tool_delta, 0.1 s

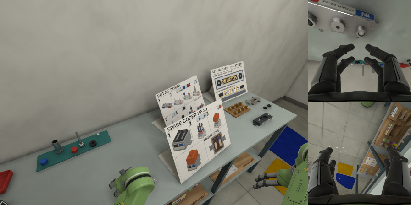R 490 637 250, 0 100 0, -78 0 63, 126, tips 18 -74 147, 18 74 147, -18 74 147, -18 -74 147. L -144 659 314, -39 82 41, -72 0 -69, 26, tips 18 21 147, 18 -21 147, -18 -21 147, -18 20 147. Base. Head 4 36. Camera 1606, 0 59 81, 100 0 0

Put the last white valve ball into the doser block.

R500500500i500500500m500500500r500500500 L455491520500500500501t500499500i500500500m500500500r500501500 B500500500
